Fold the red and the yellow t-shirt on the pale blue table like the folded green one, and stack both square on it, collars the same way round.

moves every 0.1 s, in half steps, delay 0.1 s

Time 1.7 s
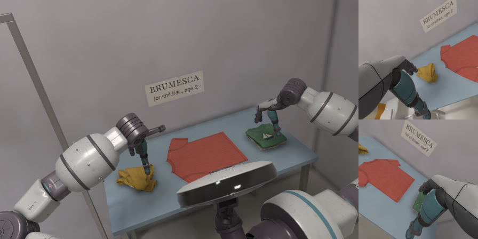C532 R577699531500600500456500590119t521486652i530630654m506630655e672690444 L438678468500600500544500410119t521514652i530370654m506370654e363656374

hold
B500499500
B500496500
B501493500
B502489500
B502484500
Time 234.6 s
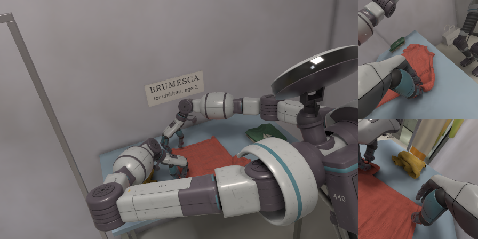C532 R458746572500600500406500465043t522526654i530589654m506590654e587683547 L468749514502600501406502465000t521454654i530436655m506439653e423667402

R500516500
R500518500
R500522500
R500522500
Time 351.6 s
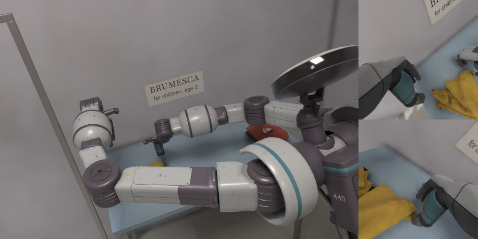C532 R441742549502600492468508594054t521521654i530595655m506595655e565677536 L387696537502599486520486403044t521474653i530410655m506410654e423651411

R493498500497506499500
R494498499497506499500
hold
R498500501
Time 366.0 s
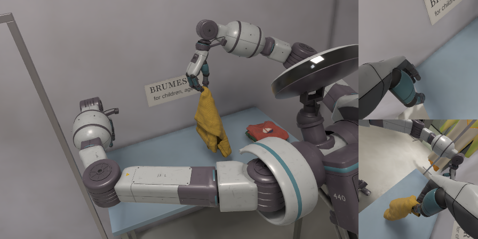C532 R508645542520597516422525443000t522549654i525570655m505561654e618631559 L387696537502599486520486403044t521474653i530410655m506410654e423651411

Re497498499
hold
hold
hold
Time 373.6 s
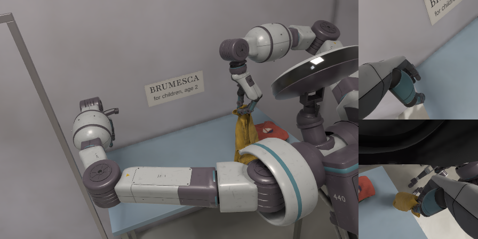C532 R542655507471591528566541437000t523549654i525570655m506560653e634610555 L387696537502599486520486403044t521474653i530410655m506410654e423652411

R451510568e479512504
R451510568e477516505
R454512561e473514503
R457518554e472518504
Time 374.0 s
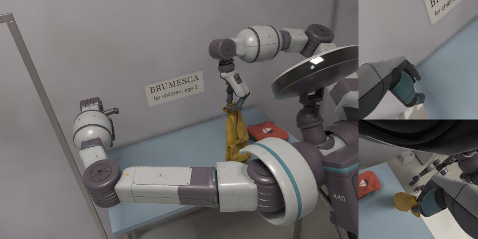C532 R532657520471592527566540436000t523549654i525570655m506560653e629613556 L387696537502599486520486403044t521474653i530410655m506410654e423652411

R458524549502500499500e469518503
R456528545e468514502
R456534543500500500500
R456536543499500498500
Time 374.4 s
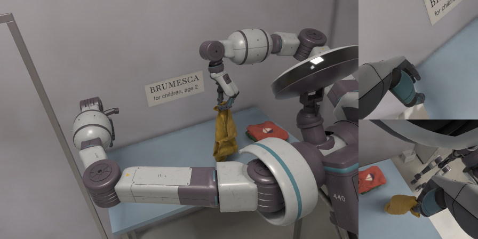C532 R523662530472592527566539436000t523549654i525570655m506560653e622617556 L388696537502599486520486403044t521474653i530410655m506410654e423651411

R456540543
R457540540e467520500
R458542539500500500500e468518499
R459540536
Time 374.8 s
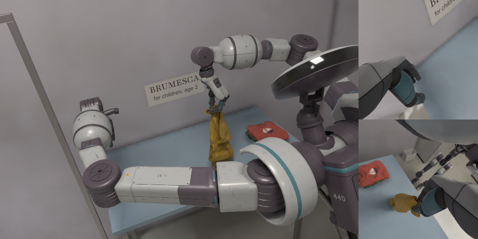C532 R514670538473593526567538436000t523549654i525570655m506560653e615622557 L387696537502599486520486403044t521474653i530410655m506410654e423652411

R461542535500502500500
R464542533
R478528521
R491510508
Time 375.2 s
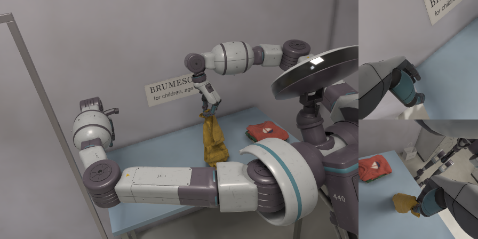C532 R506678545474593525567537435000t523549654i525570655m506560653e609627556 L387696537502599486520486403044t521474653i530410655m506410654e423652411

hold
hold
hold
hold
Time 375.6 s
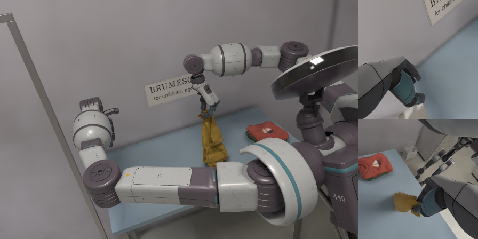C532 R506679545473593526566537435000t523549654i525570655m506560653e609627556 L388696537502599486520486403044t521474653i530410655m506410654e423652411

hold
hold
R487518513502502499500e489504498
R473538525502504499500e479514497
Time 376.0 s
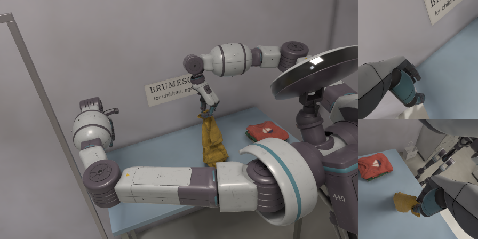C532 R506679545473593526566537435000t523549654i525570655m506560653e608627556 L387696537502599486520486403044t521474653i530410655m506410654e422652411

R464552533500504500500e470526498
R462552534500504500500e469528496
R466556532500504500500e469532496
R465552530501504502500e468526495
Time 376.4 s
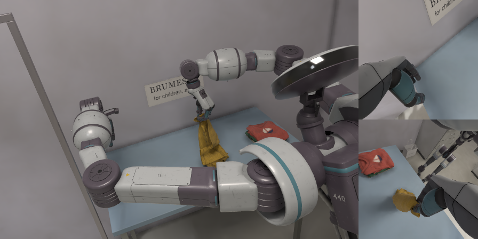C532 R499689552475593526565537433000t523549654i525570655m506560653e601633556 L387696537502599486520486403044t521474653i530410655m506410654e423651411

R466552529501504502500
R468556528503504501500
R466554529503504501500
R466554529500504500500
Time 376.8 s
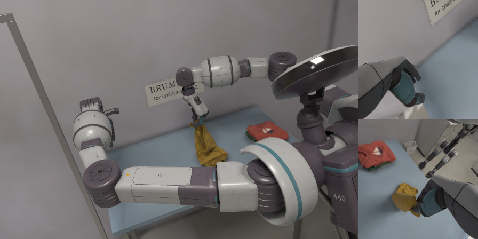C532 R492700558475593528562537431000t523549654i525570655m506560653e594639554 L388696537502599486520486403044t521474653i530410655m506410654e423651411

R467554531500506500500e464524488
R468554528501508502500
R468554528503510501500
R468556528503510501500
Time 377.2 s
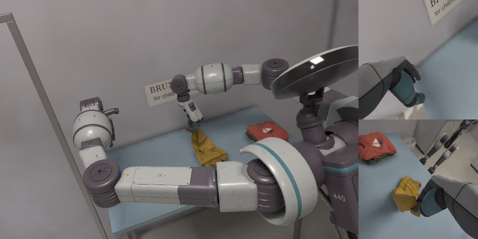C532 R485711564476593528559537428000t523549654i525570655m506560653e586645551 L387696537502599486520486403044t521474653i530410655m506410654e423651411

R468556528501510502500
R468556528501512502500
R469556525500512500500e456528476
R469556525502512499500e451530472
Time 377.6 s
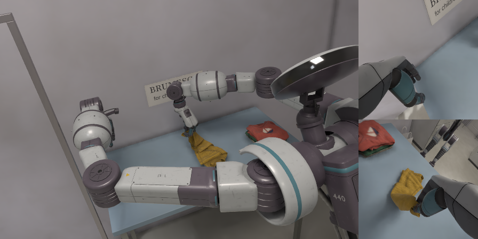C532 R478723570479593530553537424000t523549654i525570655m506560653e578653547 L387696537502599486520486403044t521474653i530410655m506410654e423651411

R469554525503512501500e458546472
R472554523501516502500e458554472
R472552523501522502500
R473550520503528501500
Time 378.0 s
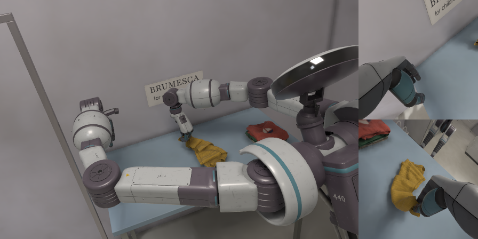C532 R472734575482593532545537419000t523549654i525570655m506560653e568662540 L387696537502599486520486403044t521474653i530410655m506410654e423651411

R473546517503528501500
R475540514503524501500
R483530511500518500500
R490520507500512500500
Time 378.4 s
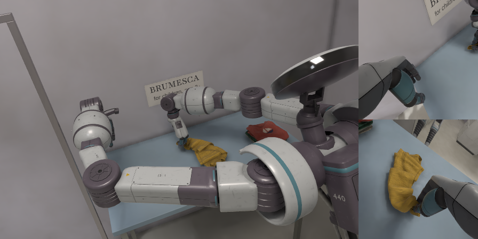C532 R467743578488593535530537412000t522549654i525570655m506560653e557667531 L387696537502599486520486403044t521474653i530410655m506410654e423651411

hold
R498502501503502501500
hold
hold
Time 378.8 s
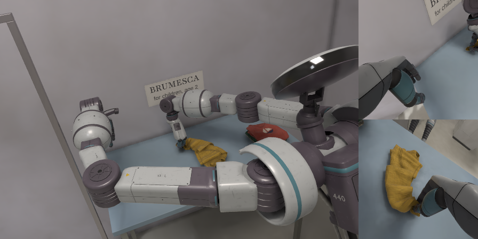C532 R467744579490593536526537411000t522549654i525570655m506560653e556668530 L387696537502599486520486403044t521474653i530410655m506410654e423651411

hold
hold
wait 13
Rt502528488i504480492m501497498
R497500499t500506496i504497497m500512500
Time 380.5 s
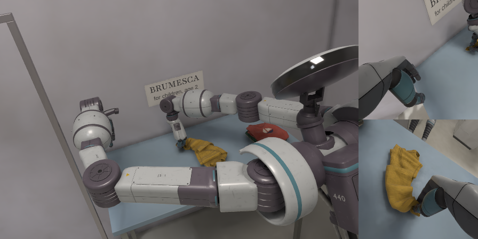C532 R467744579489593536526538411000t523549654i525570655m506560653e556668530 L387696537502599486520486403044t521474653i530410655m506410654e423651411

Rt499484499i504515500m500526503
Rt498477499i502516499m500522501
Rt498474500i502519500m500517501
Rt499488500i501509500m500507499
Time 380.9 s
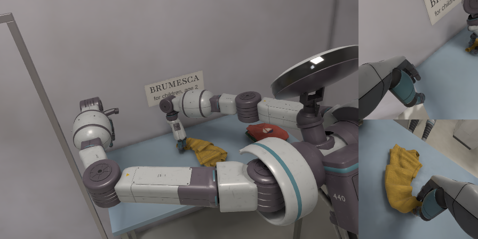C532 R466744579489593536526538411028t522534653i529583655m506583655e556668530 L387696537502599486520486403044t521474653i530410655m506410654e423651411

Ri500503500
Rt500502500
R500498500
hold
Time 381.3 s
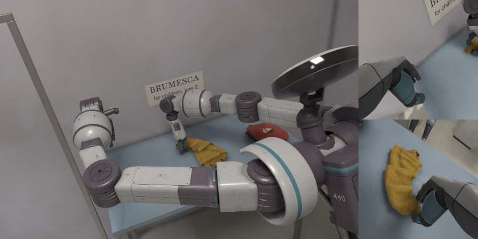C532 R466744579489593536526538411040t521527653i530589654m506588654e556668530 L387696537502599486520486403044t521474653i530410655m506410654e423651411

R497498499
hold
hold
R500500500
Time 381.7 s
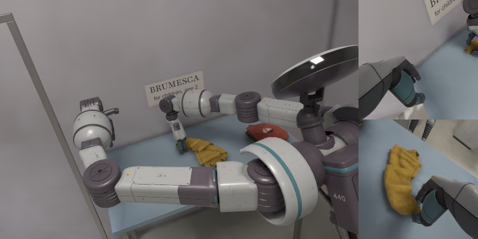C532 R466744578489593536526538411040t521528653i530589654m506588654e555668529 L387696537502599486520486403044t521474653i530410655m506410654e423651411

R498498501
hold
R497498499
hold
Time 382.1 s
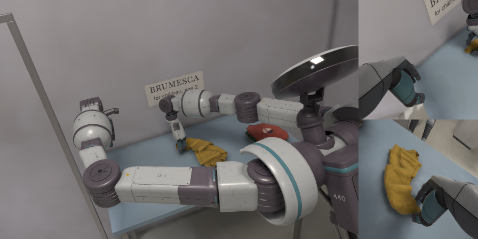C532 R465744579489593536526538411040t521528653i530589654m506588654e554668528 L387696537502599486520486403044t521474653i530410655m506410654e423651411

hold
hold
R498488497500504500500t500497500i500502500m500503500 L504500500503504501500t500498500i500502500m500502500
R496476493498506501500 L512502500504508500500t501495500m500501500
R494458487497510499500i500502500 L521504499507512500500t500498500i500501500
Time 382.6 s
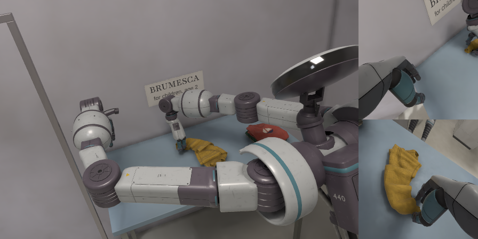C532 R465742578490593536525538411042t521527653i530590654m506589654e555667529 L388696537502599487518487402042t521473653i530411655m506410654e422652410

R495446484497512499500 L528506496510518501500t500497500i500502500m500501500
R495434482497514499500 L536508496513524501500t500502500i500500501
R501432483496518500500e522462526 L538508497514526500500i500499500
R505440482494520499500 L541510497513526499500t500502500i500499500
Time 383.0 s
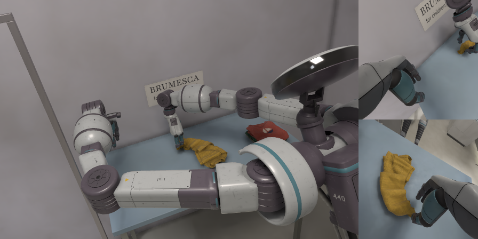C532 R464731575493593536517536408045t521525653i530591654m506591654e558661533 L394697537499600494504494400039t521471653i530412655m506412654e422654405

R512450485494522499500 L540512496512526497500
R519458485492526503500 L541514497512528497500
R530460490492528503500 L539516494511526495500
R542460494492530503500 L540516496510526493500
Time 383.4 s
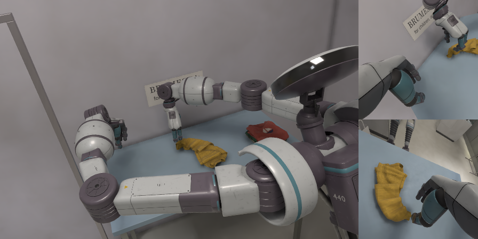C532 R467721571499595533501533405045t521525653i530591654m506591654e567656540 L402700536500600503485503401040t521472653i530411655m506412654e422658400

R550462496491530504500 L540516496510526493500
R560466501489530502500e590490551 L539518494510526493500
R567470504489530502500e594490549 L541520493511526495500
R572470504489530502500e599492546 L541520493511526495500
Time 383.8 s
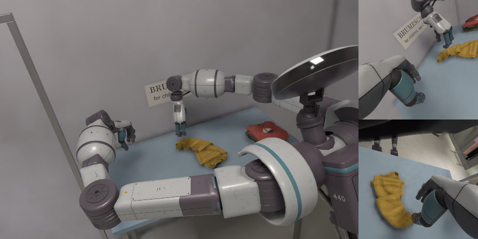C532 R478713571504596528481528406045t521525653i530591654m506591654e585654551 L411703535505599510468511406040t521472653i530411655m506412654e422661397

R576474503491530504500e602500544 L541520493510526493500
R579478504491530501500e607500536 L542522494510526493500
R580484506491530501500e603502531 L544524495508526495500
R579490504489530502500e603506526 L546524497509526496500
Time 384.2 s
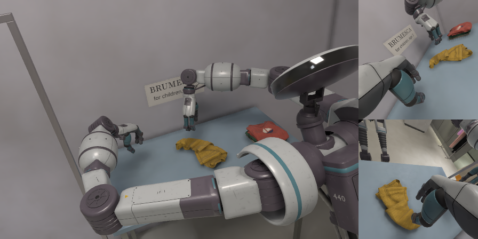C532 R494708571508597521461523411045t521525653i530591654m506591654e606654559 L419707534510598516452519415040t521472653i530411655m506412654e422664396

R573490503491530504500 L546524497510526493500
R570496498491530504500 L548526497509526492500
R566498495493530504500 L549526499508526490500
R568502494493530504500 L551528498507526488500e503520515
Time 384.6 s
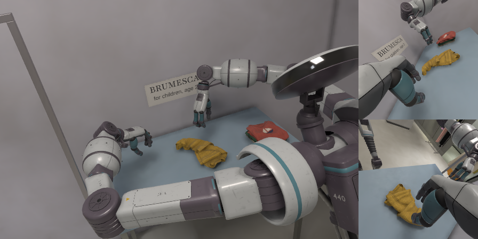C532 R509707571509599514442517420045t521525653i530591654m506591654e626656562 L429712534517596521438527426040t521472653i530411655m506412654e423669397

R568502494493530507500e602506503 L552530500508526487500e504520517
R569502493493530507500 L557532499508526487500
R568502492494528509500 L559534502508526487500
R570508490494528506500 L560536501506526487500
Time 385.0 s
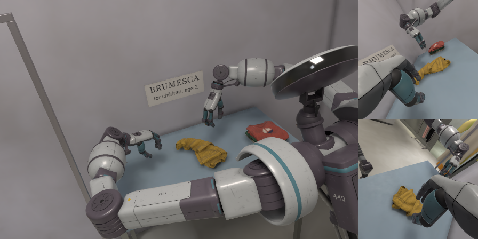C532 R522707569507599508426511434045t521525653i530591654m506591654e647657562 L441718534529593522428536441040t521472653i530411655m506412654e424674401

R570508490494530506500e605508485 L562536503506526487500
R570510490493530507500e604506480 L563538502507526488500
R570512490493528507500e604506476 L564538504508524487500
R566514491494526506500 L560534504507522488500
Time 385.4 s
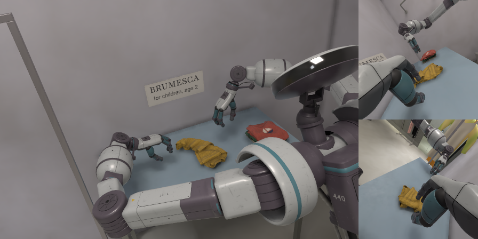C532 R536709567504600503413505450045t521525653i530591654m506591654e668659558 L454725534540589521422545457040t521472653i530411655m506412654e426681407

R558514491496524505500 L554532503505520490500e511526531
R542512492496518505500 L540524503505516492500
R529508493497512502500 L527516501504512495500
R514506496 L513510501
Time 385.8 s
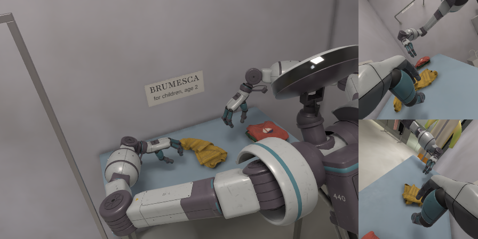C532 R547711565500600500407500464045t521525653i530591654m506591654e681660554 L464731535548585519420552469040t521472653i530411655m506412654e427686411

hold
hold
hold
L507500503498500501500
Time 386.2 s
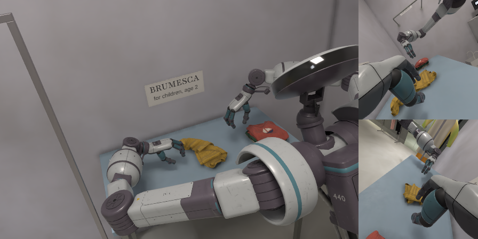C532 R548712565500600500406500465045t521525653i530591654m506591654e682660554 L465732535549585518420553470040t521472653i530411655m506412654e428687412

L516500506498500504500
L529504512497500507500
L540506517498500508500
L551510520497500509500e501496521
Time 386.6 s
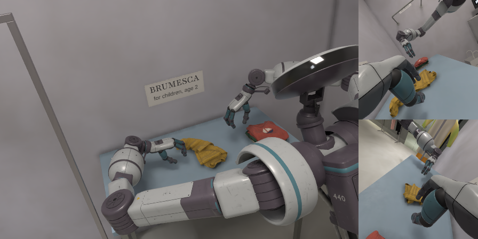C532 R548712565500600500406500465045t521525653i530591654m506591654e682660554 L469732537547587517419550470040t521472653i530411655m506412654e428687414

L555512522496500512500e501492523
L556516521496500512500e502494525
L555518522496500512500
L554520520496500512500
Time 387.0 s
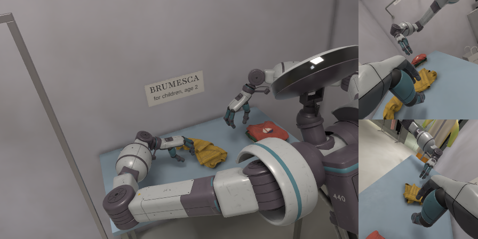C532 R548712565500600500406500465045t521525653i530591654m506591654e682660554 L480735541539591514415542468040t521472653i530411655m506412654e428686419

L556520521495500515500
L555524522495500518500
L551530520493500519500e506488539
L536536512495500515500
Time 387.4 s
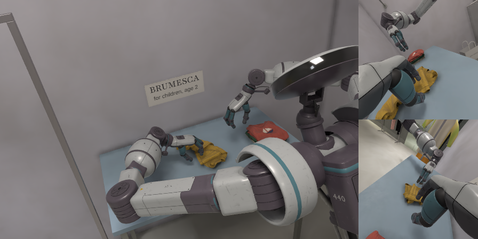C532 R548712565500600500406500465045t521525653i530591654m506591654e682660554 L491740545529595510411531467040t521472653i530411655m506412654e430685427

L518536505498500508500
L506532501499500503500
L500524500
R500500500
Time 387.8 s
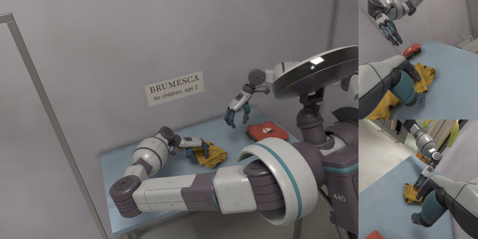C532 R548712565500600500406500465045t521525653i530591654m506591654e682660554 L494747546524597509409525466040t521472653i530411655m506412654e431687429

L500506500
L500500500
hold
hold
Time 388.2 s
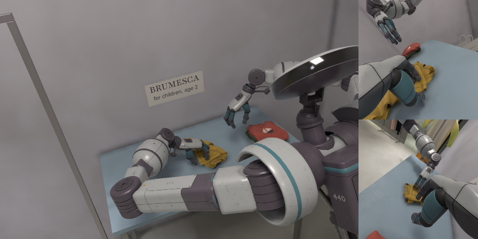C532 R548712565500600500406500465045t521525653i530591654m506591654e682660554 L494749546524597509409525466040t521472653i530411655m506412654e431687429

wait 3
Li500501500
Lt500497500i500504500m500503500
L501498502t500496500i500506500m500504500
Lt500496500i500506500m500504500
Lt500496500i500506500m500504500
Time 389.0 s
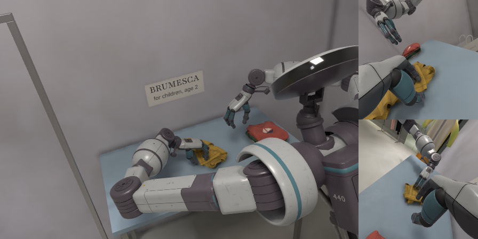C532 R548712565500600500406500465045t521525653i530591654m506591654e682660554 L494748546524597509409525466033t522469653i530417655m506415654e431687429

Lt500497500i500506500m500504500
Lt500497500i500506500m500504500
Lt500496500i500506500m500504500
Li500506500m500504500
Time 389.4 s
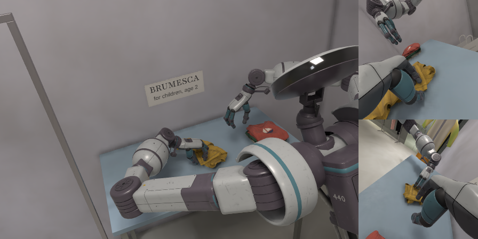C532 R548712565500600500406500465045t521525653i530591654m506591654e682660554 L494748546524597509409525466023t522466653i530424655m506420654e431687429

Lt500496500i500506500m500504500
Lt500496500i500506499m500504500
Lt500496500i500506499m500504500
Lt500496500i500506500m500505500
